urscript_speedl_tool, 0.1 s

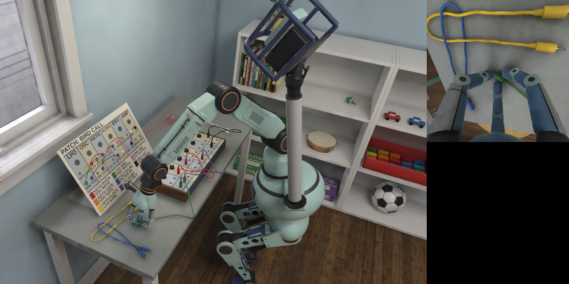R -213 1029 897, -24 96 -13, 84 28 47, 18, tips 0 -16 146, 15 9 147, -15 8 147. Base. Camera 1787, 4 58 81, 100 -7 0

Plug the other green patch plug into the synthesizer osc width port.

speedl(in_tool([0.000, 0.000, 0.000, 0.00, 0.00, 0.00]), a=5)
rq_move(222)
set_thumb([0.000, 0.000, 0.000])
set_index([0.000, 0.000, 0.000])
set_middle([0.000, 0.000, 0.000])
set_base([0.000, 0.000, 0.00])
